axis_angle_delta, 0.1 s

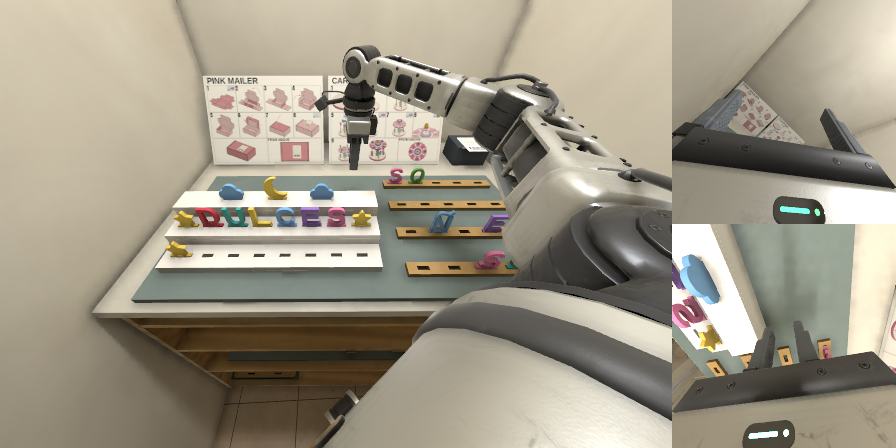R 498 -416 146, 2 3 -100, 79 -61 0, 28. L 458 84 763, 83 -54 -14, -38 -74 56, 110. Base. Head -38 44. Camera 105 -50 436, 57 -44 -69, -62 -79 0

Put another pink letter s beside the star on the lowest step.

right position: -0.9 -6.3 -1.2; rotation: -0.79 0.62 0.00 1.0
left position: 0.0 0.0 0.0
